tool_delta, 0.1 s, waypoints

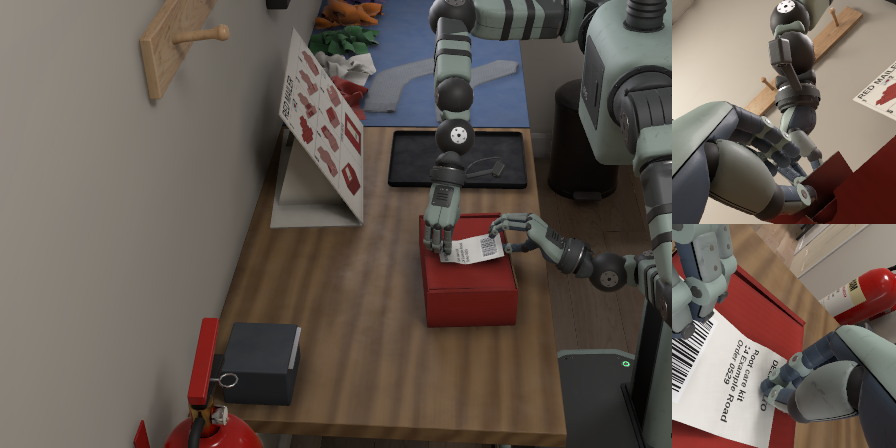R 148 1013 1382, -1 100 -1, -35 -1 -94, 0, tips 12 37 103, 18 41 105, 4 40 104, -11 42 102. L 242 991 1385, -90 32 29, 30 95 -10, 25, tips 9 -18 105, 17 -55 105, 4 -55 105, -11 -56 102. Base. Camera 1105, -3 57 82, 100 5 0

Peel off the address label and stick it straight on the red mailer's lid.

R496497509501499500500t502512495i499493496m500498499r500500500 L507501477500501500494t504494500i500500500m500500500r500500500 B500499500
